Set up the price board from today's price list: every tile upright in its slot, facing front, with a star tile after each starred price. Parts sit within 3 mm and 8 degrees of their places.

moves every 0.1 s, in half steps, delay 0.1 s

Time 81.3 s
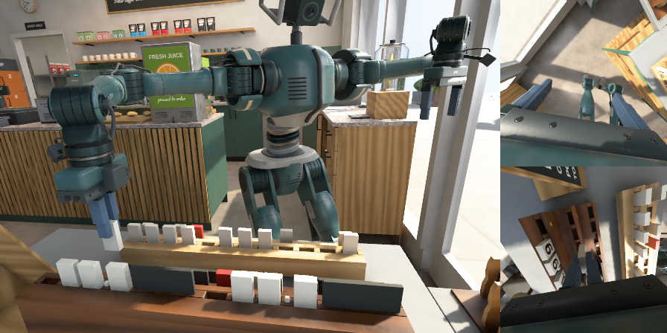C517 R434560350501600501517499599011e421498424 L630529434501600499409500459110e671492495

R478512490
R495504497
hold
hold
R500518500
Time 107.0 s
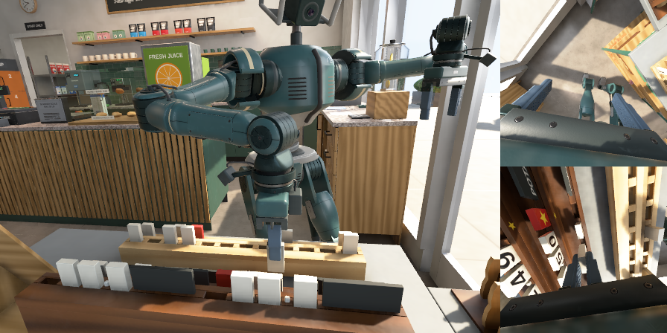C517 R508573349501600501516499599011e449512395 L630529434501600499409500459110e671492495

hold
R500500500
R500510500
R498526499497500500500
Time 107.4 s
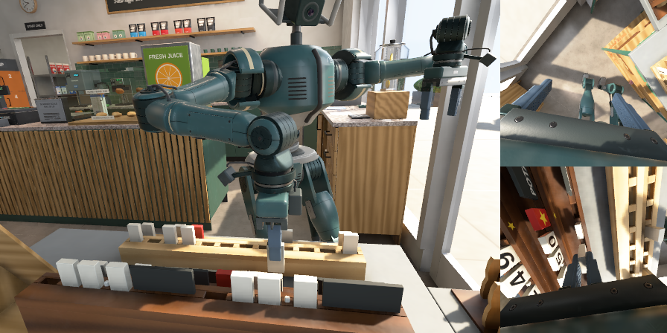C517 R508573349501600500516499599011e449512395 L630529434501600499409500459110e671492495

R498544499
R498554499
R500550500
R500538500
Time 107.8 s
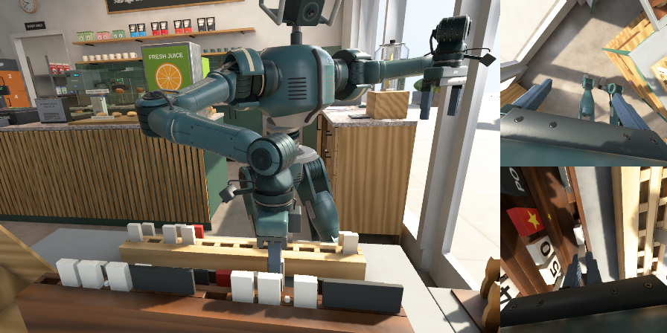C517 R508583349501600500516500599011e449515396 L630529434501600499409500459110e671492495

R500528500
R500524500
R500520500
hold
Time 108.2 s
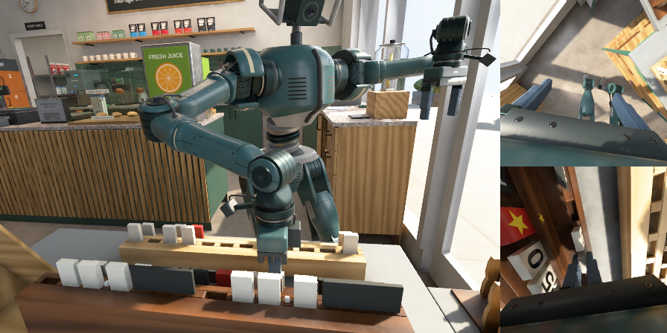C517 R508589349501600499516500599011e450517396 L630529434501600499409500459110e671492495

hold
hold
R500500500500500500515
hold
hold
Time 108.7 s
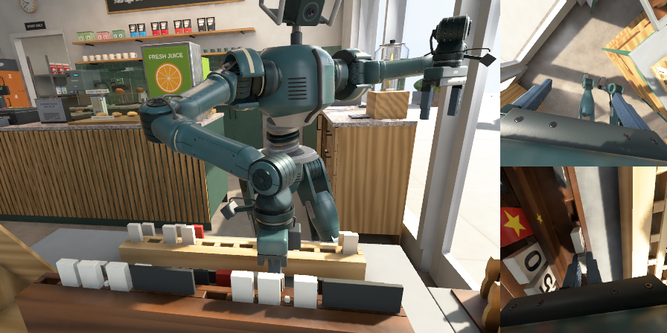C517 R508590349501600499516501599015e451518396 L630529434501600499409500459110e671492495

hold
hold
hold
R500486500
R502462501e494478498
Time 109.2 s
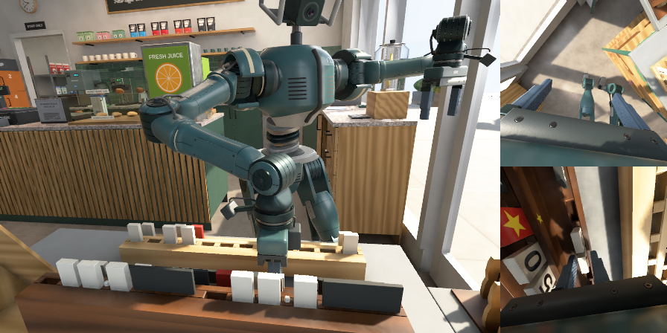C517 R508590349501600499516501599026e451518396 L630529434501600499409500459110e671492495

R515440510
R538430529
R561438550
R577456564
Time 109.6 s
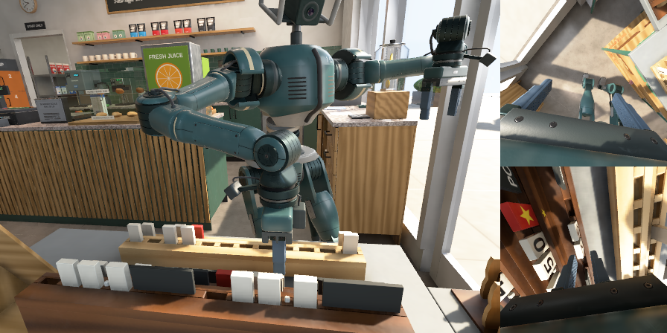C517 R513577353501600499516501599026e451513394 L630529434501600499409500459110e671492495

R587476571
R589490572
R589500572
R589506572503500500500
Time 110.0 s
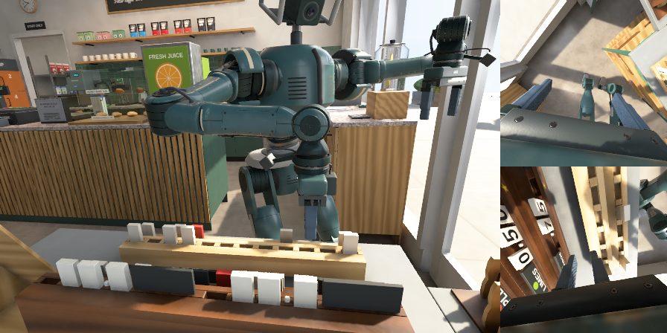C517 R532572368500600499516501599026e461515390 L630529434501600499409500459110e671492495

R586518569
R582534567
R563544553
R537546531e538520497
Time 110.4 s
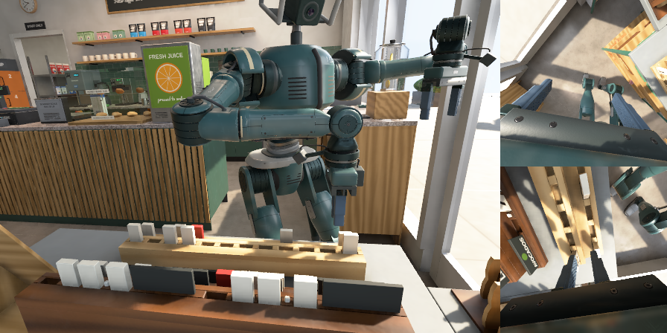C517 R547576381500600500516500599026e472519387 L630529434501600499409500459110e671492495

R515538513
R505518503500500500500
hold
hold
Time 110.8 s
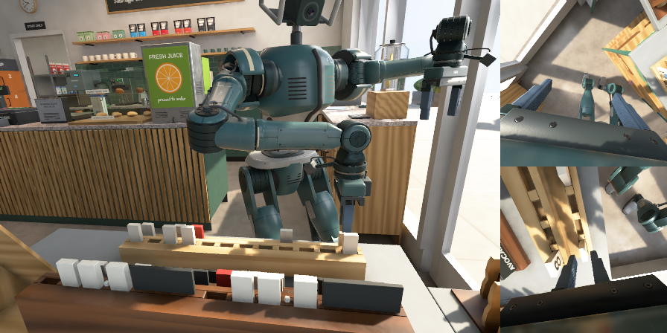C517 R552583386500600500516500599026e477522387 L630529434501600499409500459110e671492495

hold
R498510499
R498522499
R498532499
R501534498
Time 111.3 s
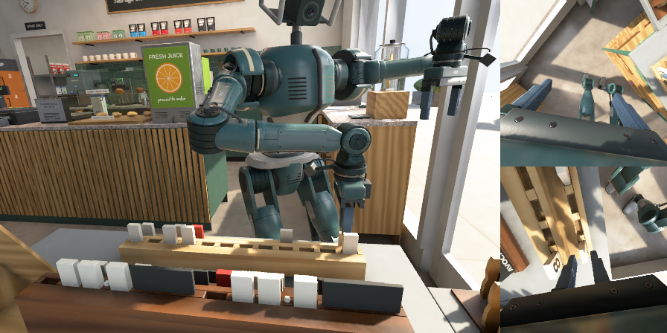C517 R552586386500600500516500599026e477523387 L630529434501600499409500459110e671492495

R500530500
R500520500500500500474
R500512500
R500506500
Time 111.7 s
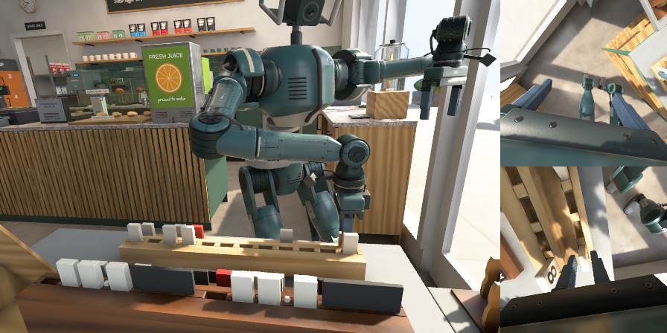C517 R552591385500600500516500599025e477526388 L630529434501600499409500459110e671492495

hold
hold
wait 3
R500476500
R498450499
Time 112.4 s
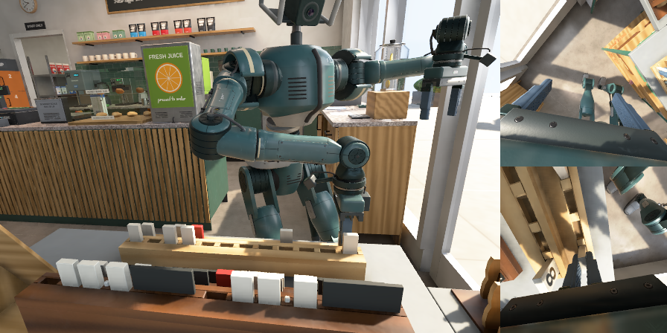C517 R552592385500600500516500599011e478526388 L630529434501600499409500459110e671492495

R494420491
R485404482
R469408464
R453426445
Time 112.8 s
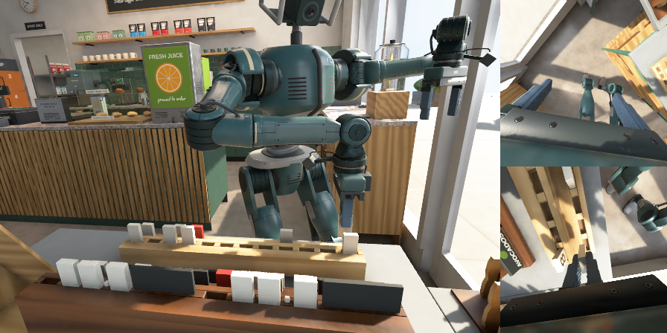C517 R551577384500600500516500599011e475520387 L630529434501600499409500459110e671492495

R440452429
R432478419
R427500415
R427514415
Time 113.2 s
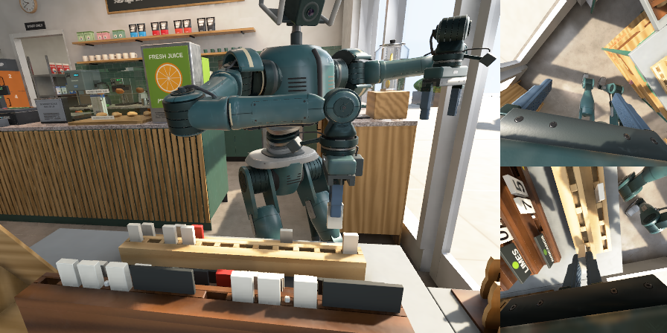C517 R539566370500600500516500599011e465513387 L630529434501600499409500459110e671492495

R430522419
R434524423
R449526440
R467524463
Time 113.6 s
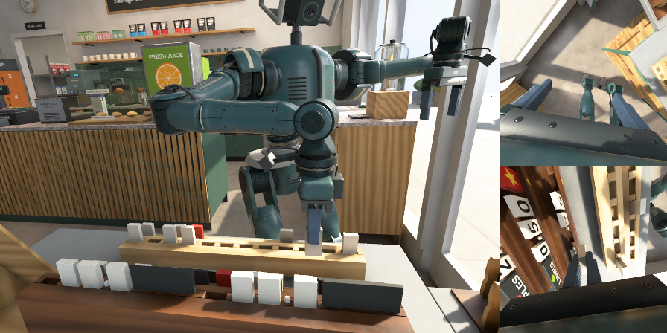C517 R525570352500600501516499599011e459512390 L630529434501600499409500459110e671492495

R484516484497500500500
hold
R500500500
R500500500
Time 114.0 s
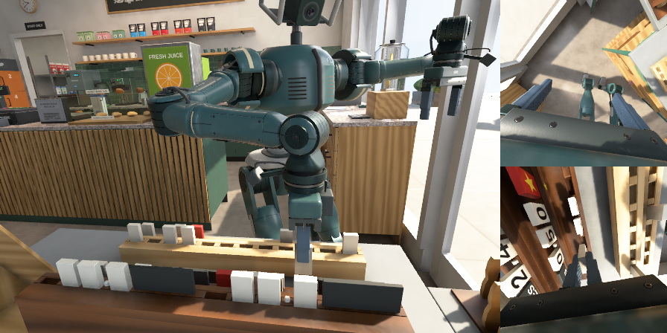C517 R520573347500600500516500599011e458513391 L630529434501600499409500459110e671492495

R500504500
R500518500
R498536499
R498550499
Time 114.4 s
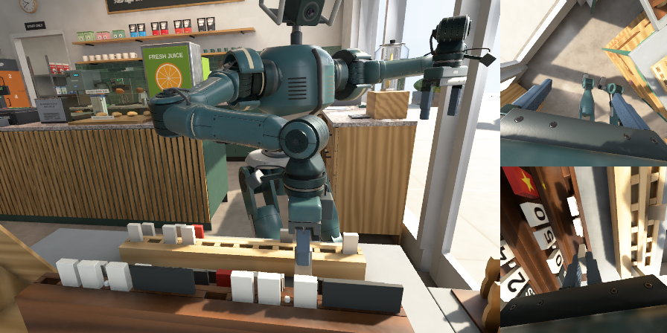C517 R520576347500600500516500599011e458514391 L630529434501600499409500459110e671492495

R500554500501500498500
R502544501
R500532500
R500526500
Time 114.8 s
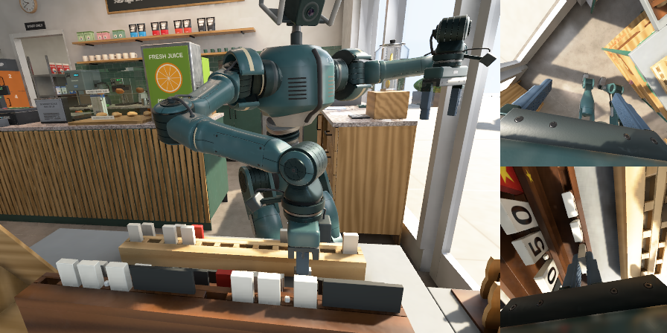C517 R520587347501600500516499599011e460518391 L630529434501600499409500459110e671492495

R500524500
R500514500
hold
hold
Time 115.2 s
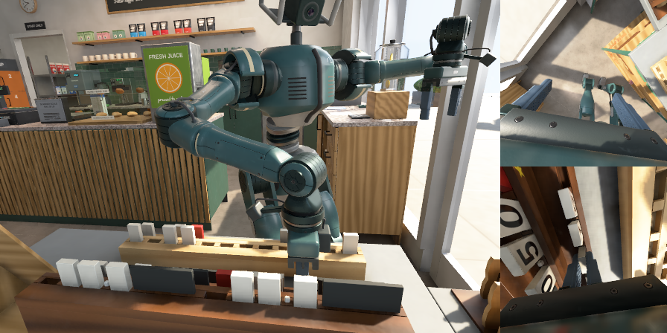C517 R520590347501600500516500599011e460520391 L630529434501600499409500459110e671492495

R500500500500500500515
hold
hold
hold
R500488500
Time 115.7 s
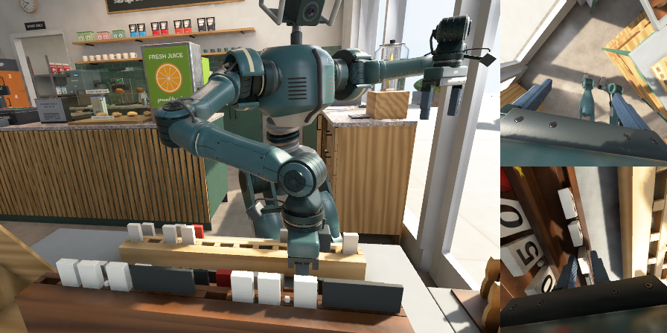C517 R520590347501600500516500599026e460520391 L630529434501600499409500459110e671492495

R499464502
R486444512
R464434534
R443440553
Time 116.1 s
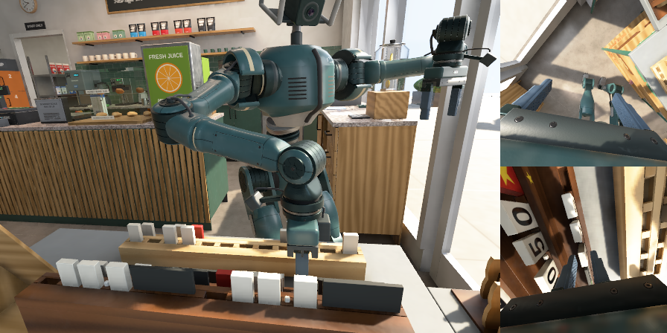C517 R519583348501600500516500599026e458517392 L630529434501600499409500459110e671492495

R430456566
R422474573
R419486578
R418492579502500501500
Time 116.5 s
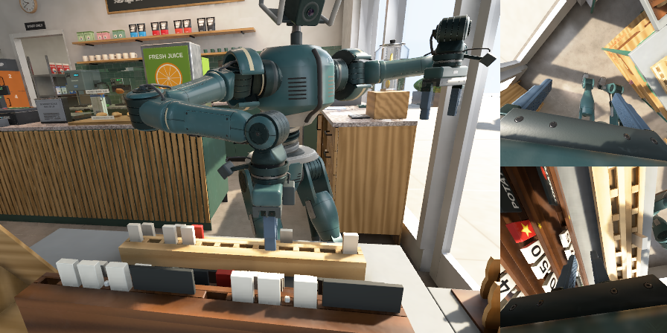C517 R505573361501600500516500599026e441511401 L630529434501600499409500459110e671492495

R419496578
R420500576
R419502578
R420506576502500501500
